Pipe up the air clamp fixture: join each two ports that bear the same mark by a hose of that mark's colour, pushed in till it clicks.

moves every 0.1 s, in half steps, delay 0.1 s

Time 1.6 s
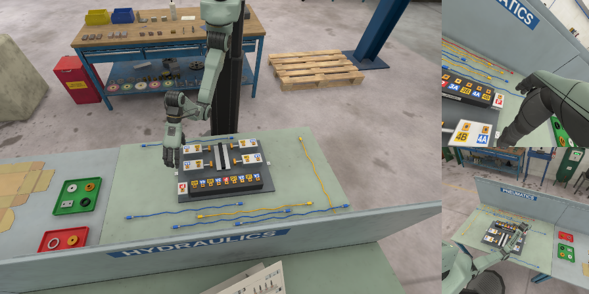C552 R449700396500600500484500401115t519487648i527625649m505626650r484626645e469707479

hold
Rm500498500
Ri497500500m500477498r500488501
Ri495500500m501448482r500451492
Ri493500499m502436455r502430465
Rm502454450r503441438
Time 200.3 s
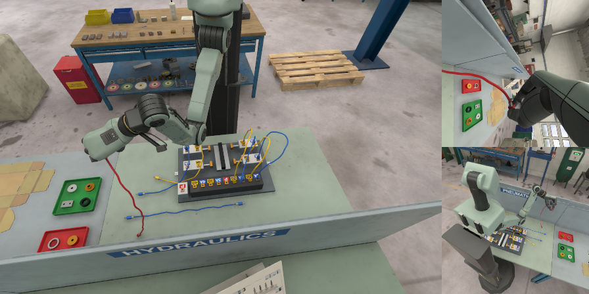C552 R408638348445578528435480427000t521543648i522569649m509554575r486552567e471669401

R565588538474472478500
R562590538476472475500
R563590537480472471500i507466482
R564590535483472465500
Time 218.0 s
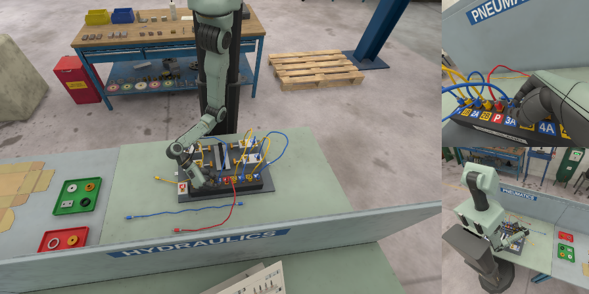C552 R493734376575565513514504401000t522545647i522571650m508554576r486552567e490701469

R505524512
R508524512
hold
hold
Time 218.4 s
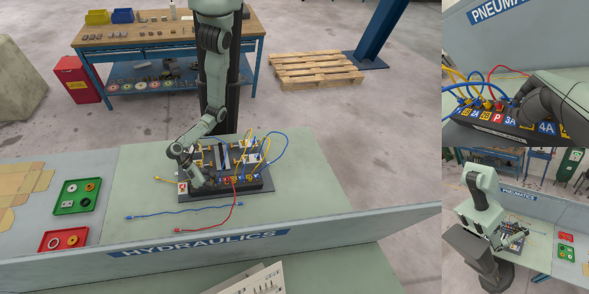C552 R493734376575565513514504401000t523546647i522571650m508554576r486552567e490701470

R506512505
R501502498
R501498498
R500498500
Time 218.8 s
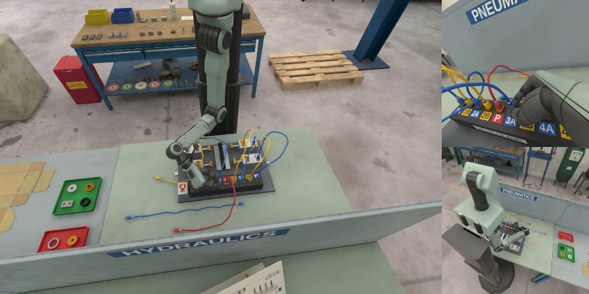C552 R493733376575565514514505401000t521545648i522571650m508554576r486552567e490701469

R500498500
Rt503530487i506467485m500500499
Rt503523491i505473489m500501498r500501499
Rt502518494i504479492
Rt501515495i503482494m500500499
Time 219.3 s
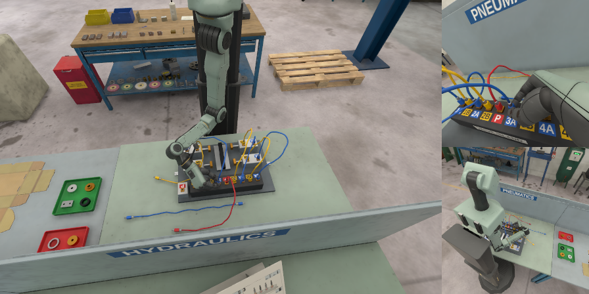C552 R493733376575565514514506401000t521544648i522571650m508555574r486553566e490701469

R499502502t500506498i501494498m500499501r500499500
Rt500500499i499500500r500499501
R497500500i500501500
R493494499t500499500
R484486497i500500499
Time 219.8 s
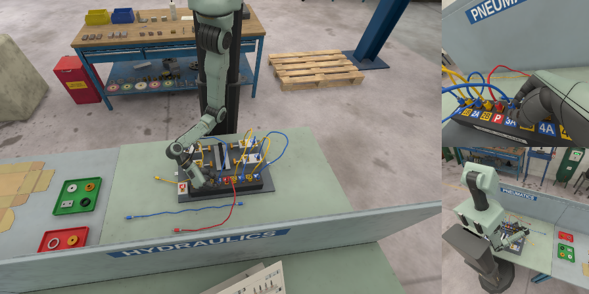C552 R492733376575565514514506401002t521543648i521573651m508554575r486552567e490701469

R477480494t500497500i500502499
R475472492500500503500t500493500i499506499m500498503r500499504
R475462492501502506500t500490501i499509500m500499508r500498506
R469440490497504513500t499488501i498510500m500499506r500499507
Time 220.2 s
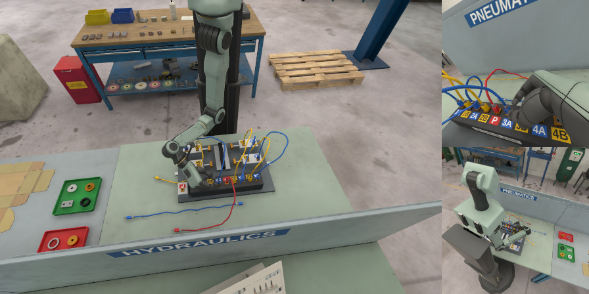C552 R487727374574566514513506401008t520538648i521577650m508553577r487551569e487701465

R463422488496506523500t499488500i499510500m500500509r500499507
R456418490495510535500t499488500i499510500m500500507r500499506
R448426493495512543500i500506500m500500506
R431452502496514546500r500499502
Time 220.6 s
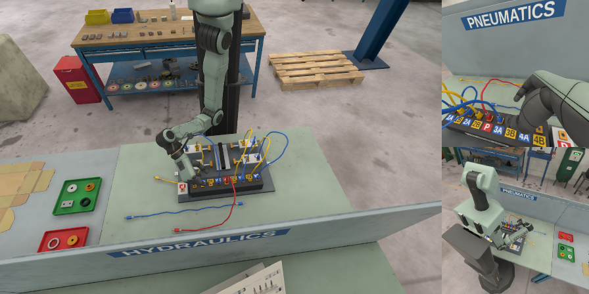C552 R478712372559581507505504400029t519524648i519590650m508552587r487549578e484700462

R414480509497514547500
R405494514499514548500m500500501r500500501
R401498519500514550500
R400500526502514548500
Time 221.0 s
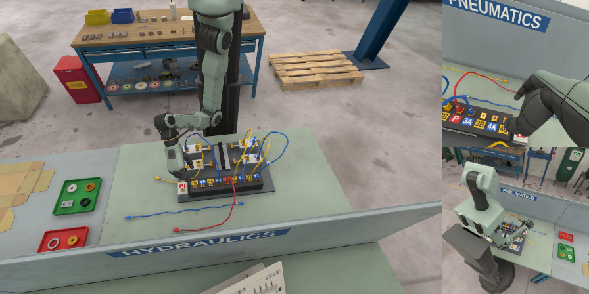C552 R457707374526596500493502400032t519521648i520592650m508552589r487548579e483700461

R401502532504514548500
R401504535504514548500
R402506536506514546500
R411520538509516549500
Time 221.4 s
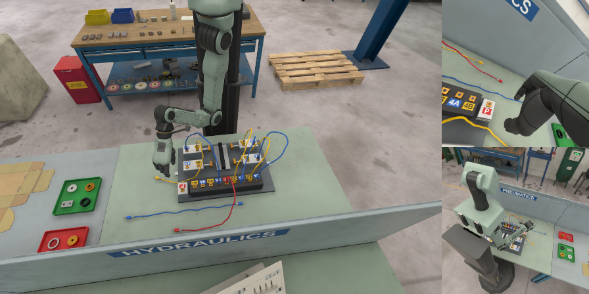C552 R433707381492600501481499402032t519521648i520592650m508552589r487549580e485700464

R422540537509516549500
R442572535510514547500
R459594531511514543500
R471596525510510537500
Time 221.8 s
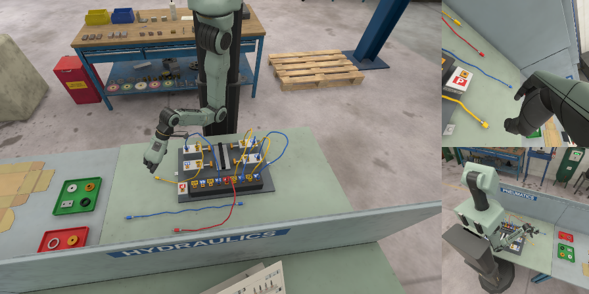C552 R417715388463592509471498404032t519521648i520592650m508552589r487549580e492701472

R476588519507508529500
R484570513505504519500
R495550506
R500528503502500504500
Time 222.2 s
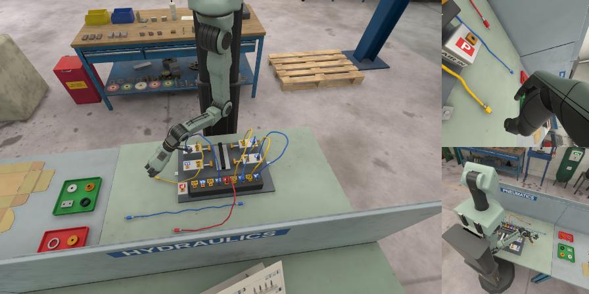C552 R411734393444581518465496406032t519521648i520592650m508552589r487549580e499700482

R500512503
hold
hold
hold
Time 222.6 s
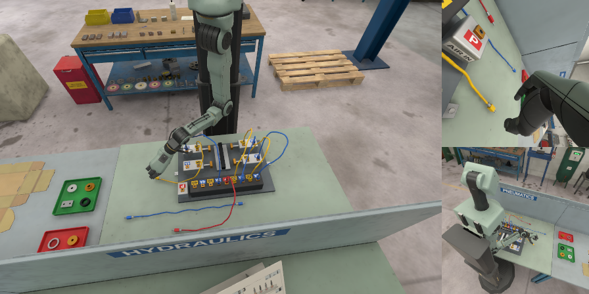C552 R410736393443581518465496407032t519521648i520592650m508552589r487549580e499700482

R500528500500494500500t500503500i500497500
R500556500500490500500t500507500i500493500
R500562503500490500500t500510500i500490500
R500554503499490502500t500511500i501489500
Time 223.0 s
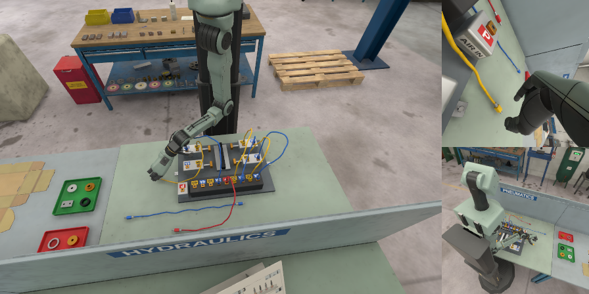C552 R410746393443580515470496405023t519527649i520585650m508552589r487549580e500700483

R502544501499494502500t500510500i501489500
R500534500t500510500i501489500
R500522500t500510500
R500512500t500503500i501495500
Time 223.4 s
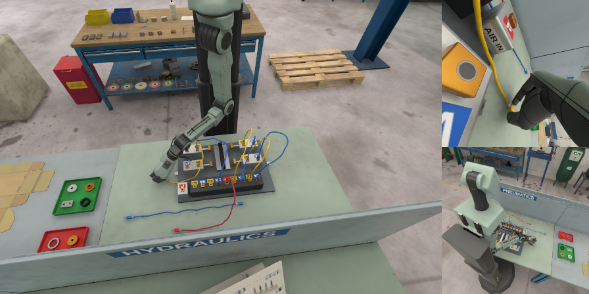C552 R410753393442580513473496404004t519539649i521572650m508552589r487549580e501700484

Rt500503500i500496500
R500502500t501507498i501491498
Rt504525491i505475490m500500497r500500497
Rt506538482i508463480m500499496r500500496
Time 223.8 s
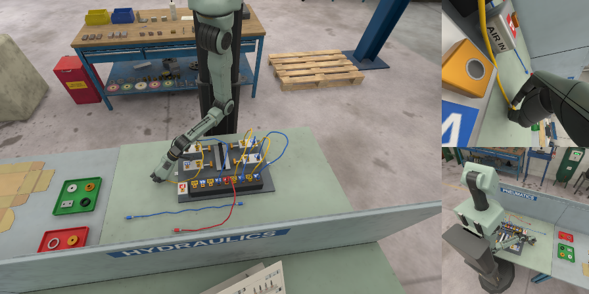C552 R410754393441580513473495404000t519542648i522570650m508552589r487549579e501700484

Rt504531486i505468484
Rt505529488i503470486m500500496r500500497
Rt507528489i505472487m500500496r500500497
Rt507526490i504474488m500500496r500500497
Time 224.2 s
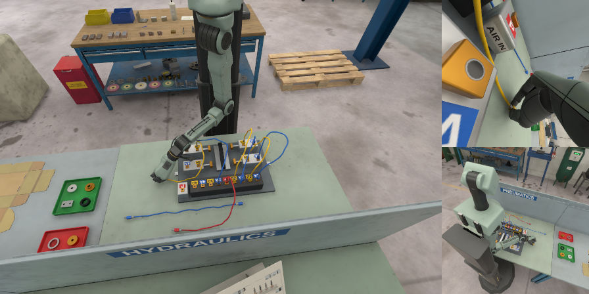C552 R410754393441580513473495404000t517543648i522569650m508552583r487549574e501700484

Rt507522492i504478491m500500496r500501497
Rt506519494i503481493m500500496r500501497
Rt506518494m500500496r500501497
Rt506517494i503483493m500501497r500501497
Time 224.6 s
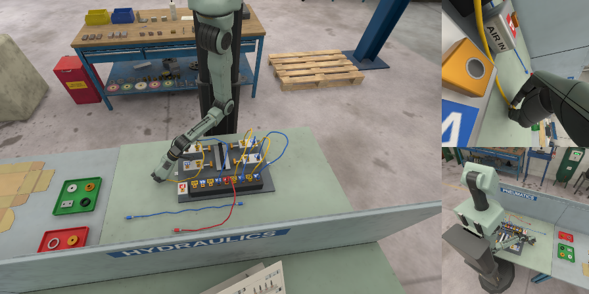C552 R410754393441580513473495404000t518542648i522569650m508552578r487550570e501700484

Rt505515495i503486495r500501497
R500490500501500498500t505525491i504476490m500502499r500501499
R500470500501498496500t507537483i507465482
R501440496498498490500t506535484i507467483r500501500
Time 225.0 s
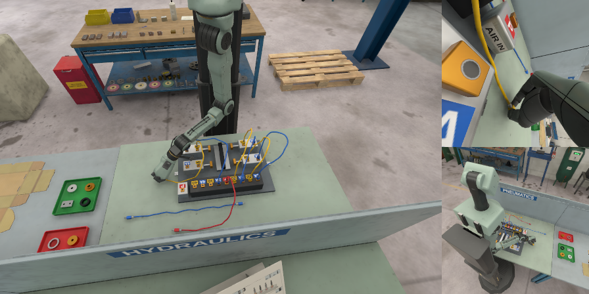C552 R410751393443581513473496404000t520543648i522569650m508554576r487551568e501700484

R505416494496498483500t505528489i505473488m500501499r500501498
R509400492495498475500t504525491i504476490
R515394489493498465500t505528488i505472487r500500499
R522396487491496461500t506534485i507467484
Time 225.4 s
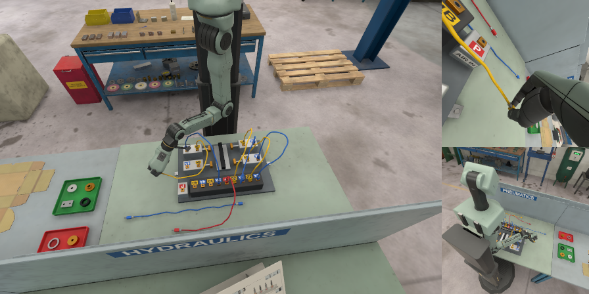C552 R413731392458590508474496403000t520543648i521569650m508555576r486552566e497701478

R534404484490492455500t507537482i508464481r500500501
R554424480491490451500
R577458476493490450500
R596486473494488448500t506537483
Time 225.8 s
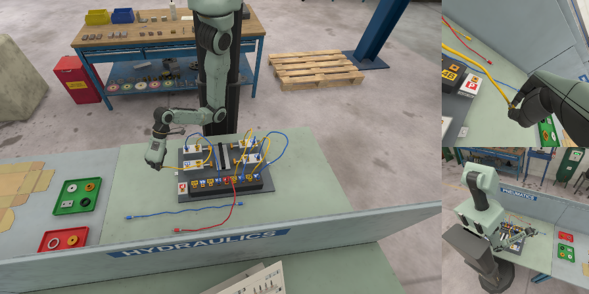C552 R427715387491600499480498402000t520543648i522569650m508555575r486552567e488701469

R601496472494486448500
R599500475494486448500
R595502477495484446500
R589504478497484448500
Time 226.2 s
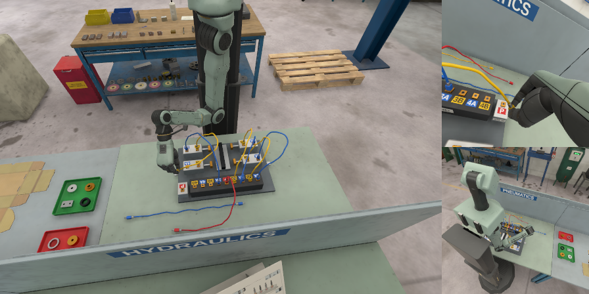C552 R450715381529596496491499400000t519543648i522569650m508555575r486552567e487701467

R586504478500482448500
R586506478500482448500
R586508478501482449500
R581518481503482450500
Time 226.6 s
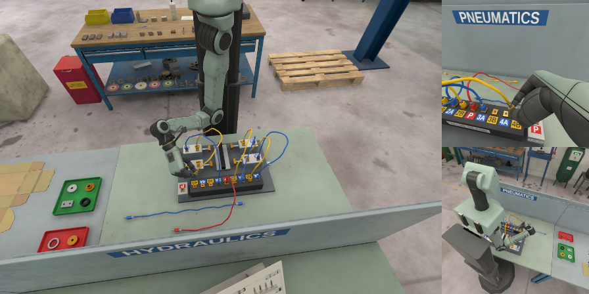C552 R471716377563578503505500400000t519543648i522569650m508555575r486552567e485700465

R571534484503486456500
R553546487504490467500
R526548493501494483500
R510538498
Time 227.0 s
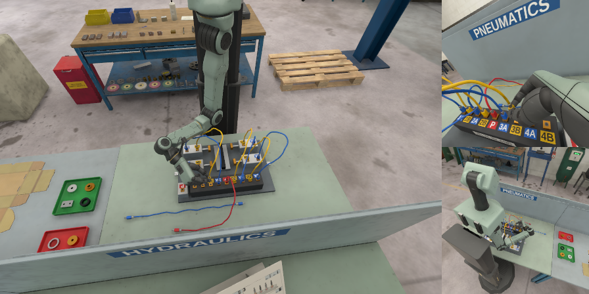C552 R483724374579561511514500401000t519543648i522569650m508555575r486552567e485700463

hold
R500504500t507535484i507465482
Rt506529488i506471486m500500499r500500499
Rt505522492i504478491m500500498r500501498
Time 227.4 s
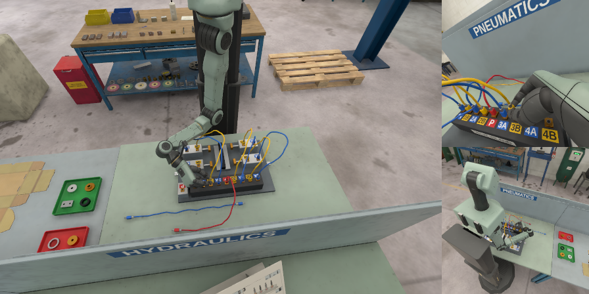C552 R483726374579560511514500401000t520543648i522569650m508555575r486552567e485700464

Rt504516495i503483494m500500499
R500502500r499500500
R498510499501500498500t504517494m500500501r500499501
R497520497
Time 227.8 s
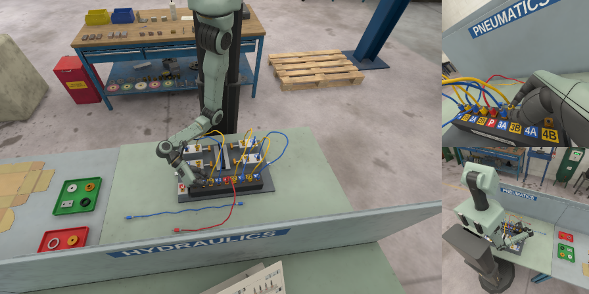C552 R483727374579560511514500401001t520542648i522569650m508555574r486552566e485700464

R497520497501500498500
R498514499
R499514502
R500516503
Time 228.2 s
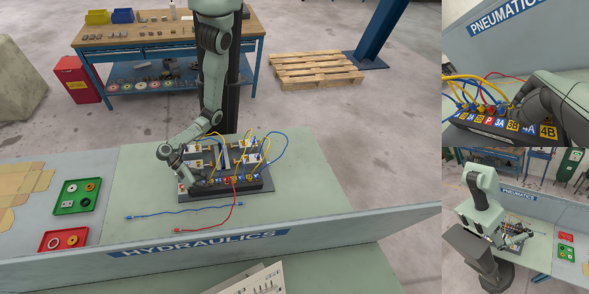C552 R482730374580559511514500401000t521543648i522570650m508555575r486552567e484700463

R502514504t502521493i503478492
Rt503525491i504474489
Rt504528489i506471487
Rt504532486i506467484
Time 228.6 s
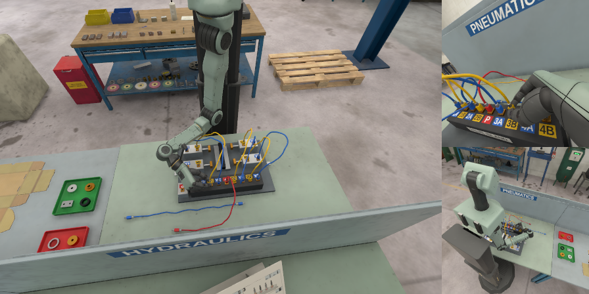C552 R482731374580559511514500401000t521543648i524569650m508555575r486552567e484700463

Rt504535484i504464481
Rt506536483i508463480
hold
R503512505
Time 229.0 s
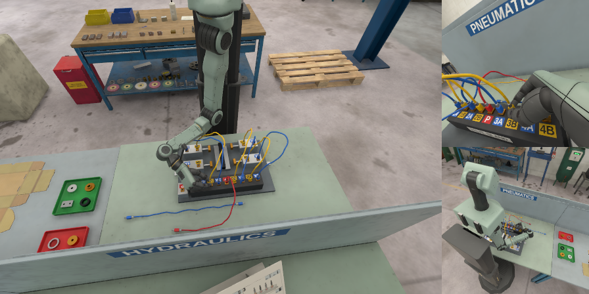C552 R482731374580559511514500401000t520543648i522569650m508555575r486552567e484700463

R505520509
R507524514
R508526515t503536482
R510526513
